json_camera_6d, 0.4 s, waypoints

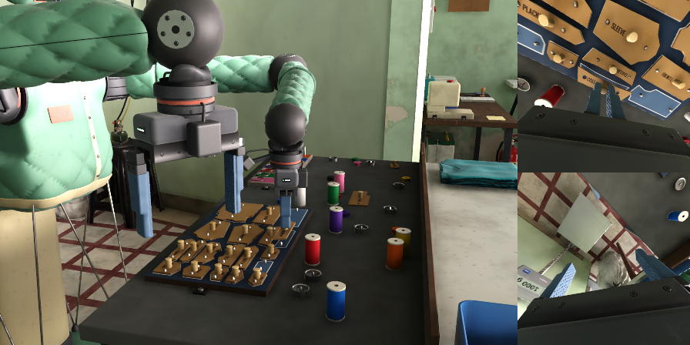R -79 48 612, 1 96 27, 78 -18 60, 110. L 57 103 1116, 1 96 27, 1 -27 96, 11. Camera 1250, -1 -96 -27
{"right": {"position": [-0.079, 0.048, 0.612], "rotation": [-0.628, -0.204, 0.751, 0.778, -0.175, 0.603], "gripper": 0.110}, "left": {"position": [0.057, 0.103, 1.116], "rotation": [-1.000, 0.005, 0.016, 0.014, -0.269, 0.963], "gripper": 0.011}}

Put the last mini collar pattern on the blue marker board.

{"right": {"position": [-0.079, 0.048, 0.612], "rotation": [-0.628, -0.204, 0.751, 0.778, -0.175, 0.603], "gripper": 0.110}, "left": {"position": [0.057, 0.119, 1.120], "rotation": [-1.000, 0.005, 0.016, 0.014, -0.268, 0.963], "gripper": 0.000}}
